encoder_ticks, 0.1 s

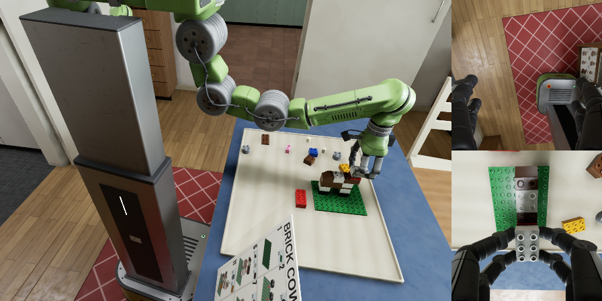R joints 88 13 56 45 117 152 17, 96 -701 989, 0 0 -100, 98 20 0, 25, tips 18 -19 145, 18 21 146, -18 21 145, -18 -20 145. L joints 22 -10 87 35 121 147 -171, 490 358 997, 0 0 -100, 0 -100 0, 126, tips 18 74 147, 18 -74 147, -18 -74 147, -18 74 147. Torso joints 744. Base. Camera -614 -493 1580, 72 23 -65, 32 -95 1
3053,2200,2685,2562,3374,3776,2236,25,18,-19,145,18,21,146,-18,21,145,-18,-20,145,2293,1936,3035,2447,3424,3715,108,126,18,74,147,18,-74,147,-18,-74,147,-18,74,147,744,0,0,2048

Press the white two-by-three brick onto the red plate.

3053,2203,2674,2567,3378,3771,2247,10,18,10,129,18,-22,119,-18,-21,120,-18,22,120,2293,1936,3036,2447,3424,3715,108,126,18,74,147,18,-74,147,-18,-74,147,-18,74,147,744,0,0,2048
